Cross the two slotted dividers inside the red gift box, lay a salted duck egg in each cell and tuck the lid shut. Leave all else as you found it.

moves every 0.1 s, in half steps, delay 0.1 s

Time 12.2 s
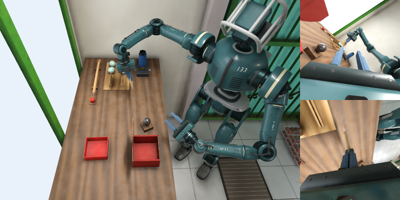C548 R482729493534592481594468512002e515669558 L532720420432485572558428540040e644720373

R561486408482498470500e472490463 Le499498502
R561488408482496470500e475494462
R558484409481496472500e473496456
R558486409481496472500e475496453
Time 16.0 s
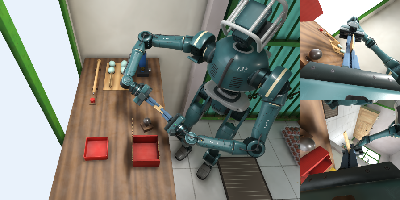C548 R520719436581543459558428539002e499673526 L521718430432485572558429540002e633721378

hold
hold
hold
R488494505
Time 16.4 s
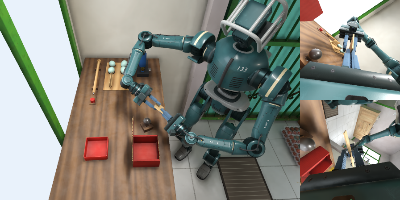C548 R520719436581543459558428539024e500673526 L522718430432485572558429540002e633721378

R466482516e502508508
R450478530501500503512
R449484541503500506500
R447494553509500514500 L501496494510494494500
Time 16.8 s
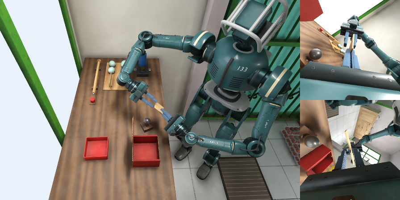C548 R512715441580544459559429538030e500673530 L521718430432485572558429540002e633721378

R444508570514502521500 L504490480523482483500
R441518584515504526500 L507486470532472474500
R442522591519504528500 L510486469536470471500
R439522592520504531500 L511488467538472471500
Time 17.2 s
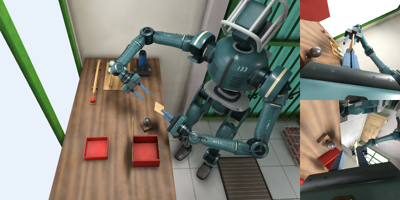C548 R501717454572558462569435532036e503671537 L522717426422483561545418535002e638723378

R440522591520504531500 L509488466538472471500
R440524591520502531500 L509488466536472471500
R439522592518502530500 L508488468536472471500
R438522594520504531500 L509490466536470471500
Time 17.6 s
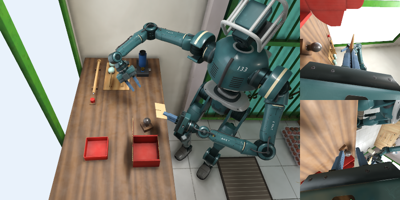C548 R488722475555578470584449521036e507670547 L525714419408488538519403516002e647724376

R438522594520504531500 L511492467536470471500
R438520594520504531500 L513492468536472471500
R438520594520504531500 L513494468536472471500e502502501
R439520592520504531500 L513496468536472471500e495506504
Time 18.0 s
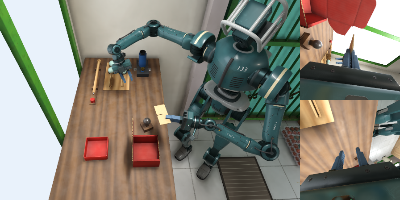C548 R474727496534592480594468512036e512669555 L527712412401502515497401489002e650724376

R439520592520504531500 L514500469537472470500e488506505
R438518594518504530500 L516504470535472469500e483504507
R437518596520504531500 L516506470534472471500e478502507
R452514572516502525500 L516510470536470471500e476500507
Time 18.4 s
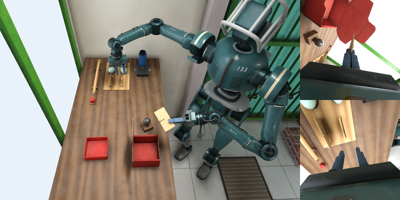C548 R458731519508600495600492505036e518669561 L531711404403525495479412457002e647725377

R478506533 L516512470537470470500e473500508
L519516469537472470500e471498507
L519520469537472470500
L520520472534472471500
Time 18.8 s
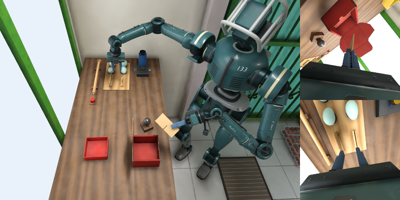C548 R454733526500600500600500504036e518669562 L534714398412546486475431432002e643725378

L520518475534472471500
L520518475537470470500
L520518475537470470500
L519518476534472471500
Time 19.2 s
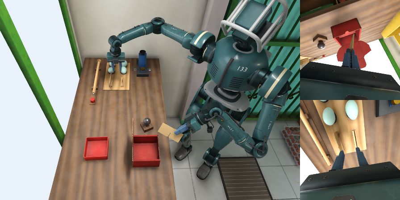C548 R454733526500600500600500504036e518669562 L539718392428568484480458411002e636724379

L519516476534472471500
L521516477536472471500
L521516477536472471500e480482491
L517512482528478477500e489476483
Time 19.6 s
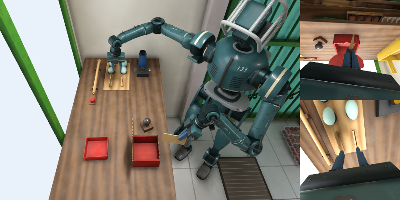C548 R454733526500600500600500504036e518669562 L544722387448585492495488401002e630722381

Le497486489
hold
hold
hold
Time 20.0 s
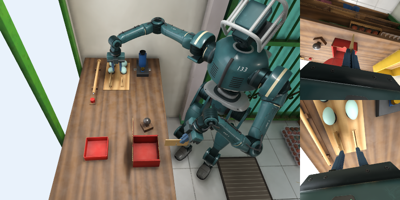C548 R454733525500600500600500504036e518669562 L546724385458591499504500400002e628719378

L500500500500500500500
hold
R482508500
R454524498
R440538497
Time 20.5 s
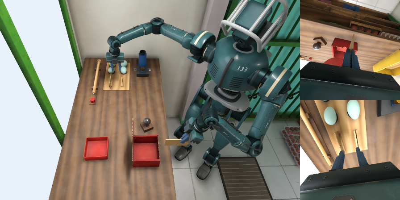C548 R451734525500600500600500504036e517669561 L546723385458591499504500400002e628719378

R449544498502500501500
R466544500
R484546500
R496544500
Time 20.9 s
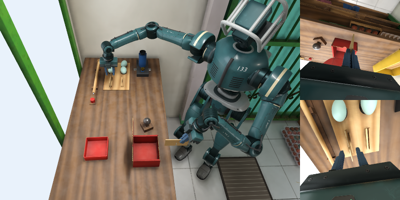C548 R441744525500600500600500504036e510671551 L546723385458591499504500400002e628719378

R499540502
R500534500
R500532500
R500522500
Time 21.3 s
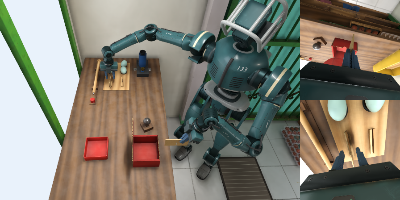C548 R441753525500600501600500504036e508674548 L546723385458591499504500400002e628719378

R500510500
hold
hold
R500500500500500500464
hold
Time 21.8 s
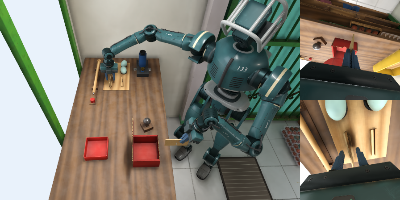C548 R441754525500600500600500504036e508674548 L546723385458591499504500400002e628719378

hold
hold
hold
hold
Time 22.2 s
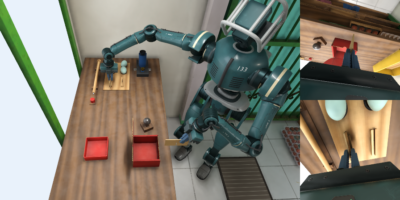C548 R441754525500600500600500504003e508674548 L546723385458591499504500400002e628719378

hold
hold
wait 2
R500486500
R500470500
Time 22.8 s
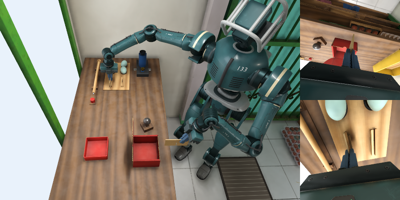C548 R441754525500600500600500504002e508674548 L546724385458591499504500400002e628719378

R500452500
R501440498
R506432492
R514432482
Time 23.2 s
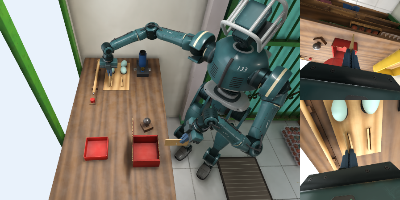C548 R441743525500600500600500504002e509672550 L546724385458591499504500400002e628719378

R529450463
R545470442
R556486425
R562492418
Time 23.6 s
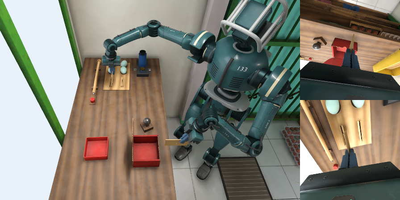C548 R450733513499600501600501504002e512670555 L546724385458591499504500400002e628719378

R569496414498500499500
R568498416
R567498413
R567498413e481496476
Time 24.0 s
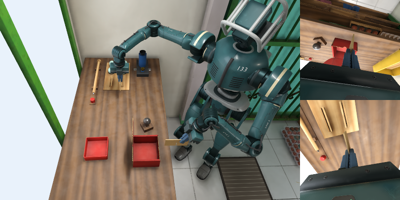C548 R463732497499600501600501504002e512670554 L546723385458591499504500400002e628719378

R568498411e479496471
R567496413e478498465
R569498414e473500456
R567498413e473498449
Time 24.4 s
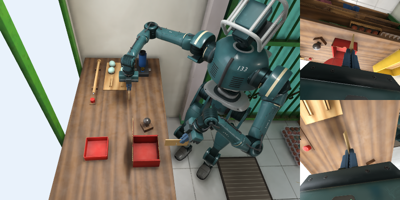C548 R481731475499600501600501504002e506670545 L546724385458591499504500400002e628719378

R567496413
R567496413
R562498413
R555498409
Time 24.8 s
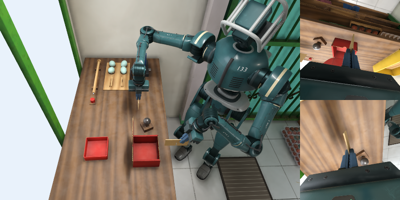C548 R493731458500600501600500504002e502670535 L546723385458591499504500400002e628719378

R547498407
R542500405e486494407
R534500403
R527500399
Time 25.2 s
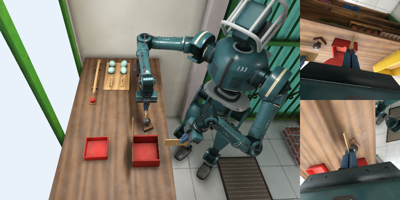C548 R504730435500600501600500504002e497670509 L546724385458591499504500400002e628719378

R517502396
R511504395497500501500
R507504393
R503504393
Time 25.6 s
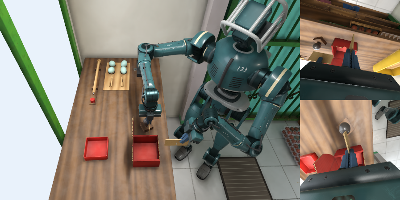C548 R508731412500600501600500504002e501671486 L546723385458591498504500400002e628719378

R501504392
R502504399
R502502437
hold
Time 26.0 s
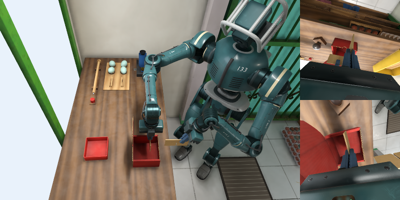C548 R509732392500600501600500504002e511673466 L546724385458591499504500400002e628719378

hold
hold
hold
hold
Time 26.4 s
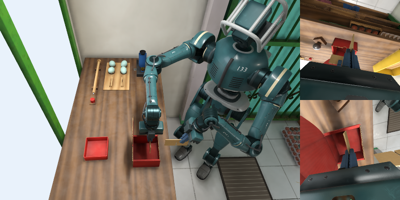C548 R508732392500600500600500504002e510673467 L546723385458591499504500400002e628719378

R492504498e502494496
R485510494
R483514493
R485518494
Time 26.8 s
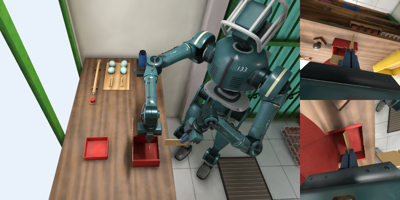C548 R506733391500600500600500504002e511672466 L546723385458591499504500400002e628719378

R488526496
R494536499
R497546501
R498548499
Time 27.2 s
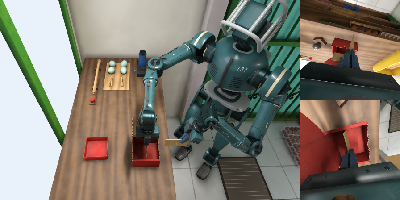C548 R504740390500600500600500504002e512675464 L546724385458591499504500400002e628719378

R500550500
R500546500
R500540500
R502532501
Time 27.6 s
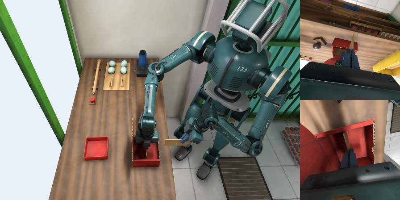C548 R504750390500600500600500504002e514681463 L546724385458591499504500400002e628719378

R500526500
R500520500
R500510500
R500502500500500500518
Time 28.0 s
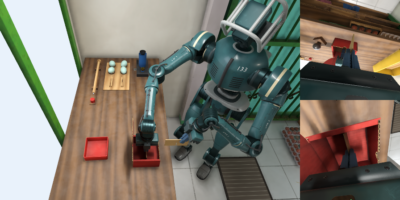C548 R504755390500600500600500504002e515685463 L546723385458591499504500400002e628719378

hold
hold
hold
hold
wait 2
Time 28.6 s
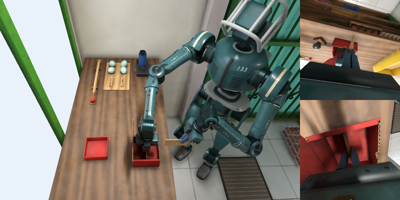C548 R504756390500600500600500504016e515685463 L546724385458591499504500400002e628719378

hold
R500496500
R498474499
R499450502e487466507
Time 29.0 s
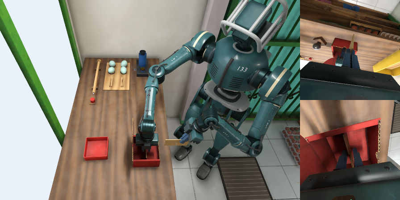C548 R504755390500600500600500504020e515684463 L546724385458591499504500400002e628719378

R501442507497500501500
R502448517491500500500 L495502502
R502460535480500499500 L460506508
R502470551472500497540 L422510515
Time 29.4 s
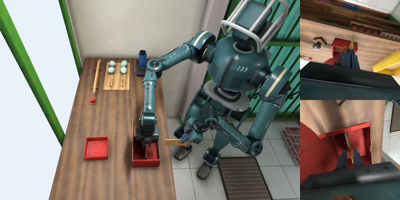C548 R504744392500600497600500504020e510678468 L545724385458591499504500400002e628719379

R505474564468500496540 L405514517
R507476567464500499540 L406516515
R508476570462500498538 L414518513
R508478566465498497500 L422522510
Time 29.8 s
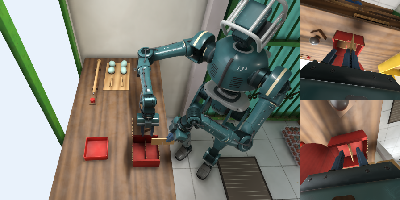C548 R505738405500596473600501503041e499677494 L527727388458591499504501400002e615714383

R506486540480498499500 L433526507
L443528501
L466520500
hold
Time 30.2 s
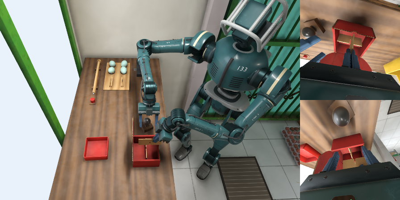C548 R506734414501591458600501504070e498678512 L512732389458591499504500400002e605709389

hold
hold
hold
hold
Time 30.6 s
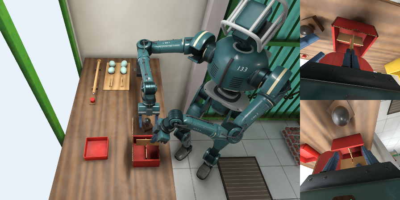C548 R506735414501591458600500504070e498678511 L510733390458591499504500400002e604709390

hold
hold
hold
hold
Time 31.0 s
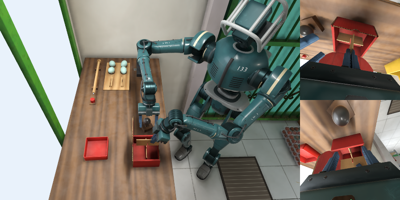C548 R506735414501591458600500504070e498678511 L510733390458591499504500400002e604709390

hold
L497502501500498500500
L495506502
L495514502
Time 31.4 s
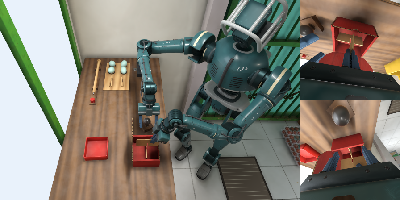C548 R506735414501591458600500504070e498678511 L510733390458591498504500400002e604709390

L496522500499498502500
L497530501
L500536500
L500540500
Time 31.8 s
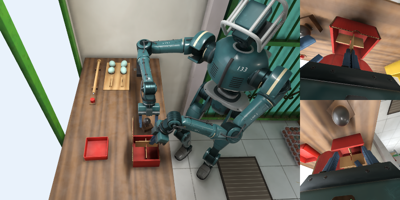C548 R506735414501591458600500504070e498678511 L509739390457590498505500400002e605711391

L500538500
L500522500
hold
hold
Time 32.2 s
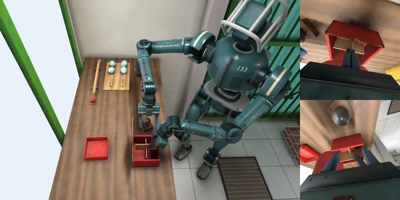C548 R506735414501591458600500504070e498678511 L509745390457590498505500400002e606713392

hold
L500502500
L500508500
L500512500
L500512500
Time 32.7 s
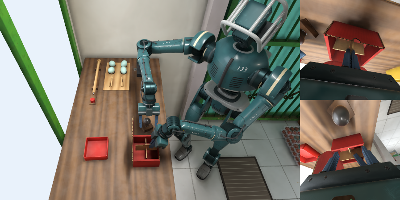C548 R506735414501591458600500504070e498678511 L509746390457590498505500400002e606713392

L500510500
L500510500
L500510500
L499512502
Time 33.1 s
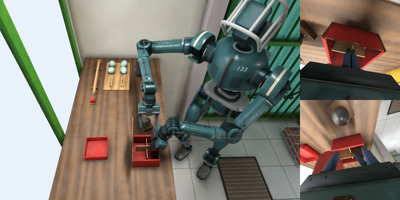C548 R506735414501591458600500504070e498678511 L509749390457590498505500400002e606714393

L499512502
L500512500
L501512498
L501512498
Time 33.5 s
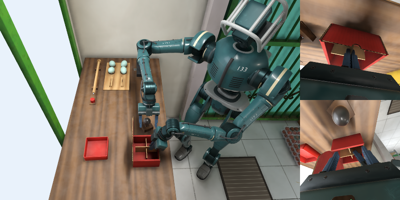C548 R506735414501591458600500504070e498678511 L509751390457590498505500400002e607715393

L500512500
L500512500
hold
L500502500
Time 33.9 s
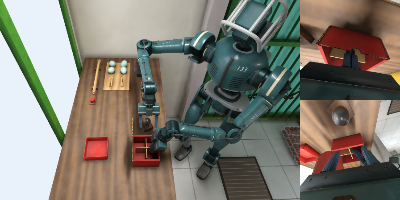C548 R506735414501591458600500504070e498678511 L509754390457590498505500400002e607716394

L500500500
hold
hold
hold
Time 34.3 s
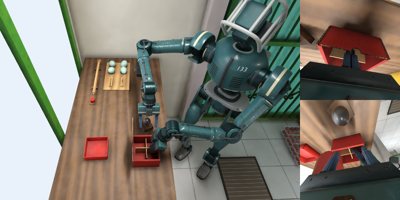C548 R506735414501591458600500504070e498678511 L509754390457590498505500400002e607716394

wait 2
R485502544509498500488 L501500498500512500500
R470504590517498502500 L502500496500524500500
R466504606520498501500 L502500496500528500500
R466506606521496502500 L502500496500528500500
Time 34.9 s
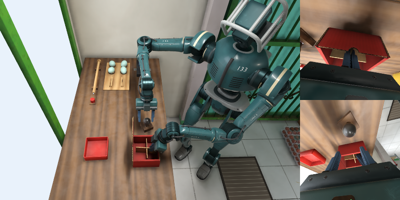C548 R502735427501594466600501505058e498677518 L510754389457590503494500400002e607715393

R467506605521496502500 L503500495500526500500
R466504606521496502500 L503498495500526500500
R466504606521496502500 L503498495500528500500
R466504606521498502500 L503500495500526500500
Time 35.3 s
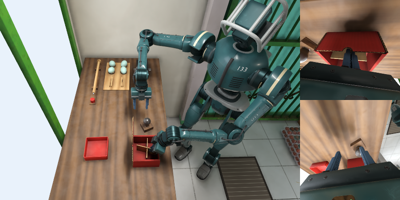C548 R494736450500598481600502508058e501674533 L510754388459591511473500404002e607713391

R466504606524498502500 L504500497500514500500
R466504606524496502500 L502500501500504500516
R466504606521496502500
R466504606521498502500 L500496500
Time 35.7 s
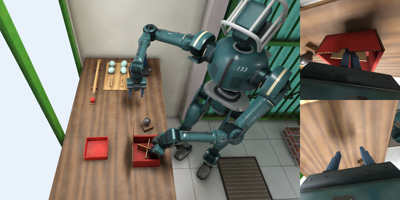C548 R487737473498600497599502511058e506672545 L511754388460590515464500407012e607712390

R465502604521498502500 L512474495
R464502605521496502500 L524450490
R466502606521496502500 L531440489500498500500
R466502606521498502500 L536442488501494498500
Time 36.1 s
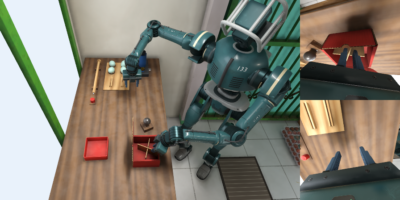C548 R479738497496599513599502514058e513671555 L514746387460590515464500407018e609712387

R466502606521498502500 L547448484501484498500
R466502606523496503500 L559456484500474500500
R467502605520496504500 L568462484500468500500
R467500605520496504500 L570464483501466498500
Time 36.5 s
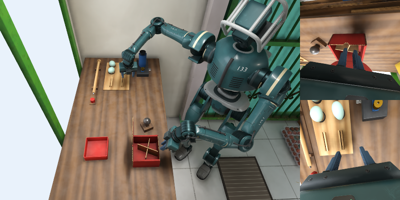C548 R471738520494596528599501517058e518669562 L526735383458590509479500402018e616714382

R465500604521498502500e519502519 L571464481501464498500e524510490
R467504600521498502500 L567466481499466497500e538510484
R473524581521496502500 L541482490501480498500
R482542559521496502500 L515496497
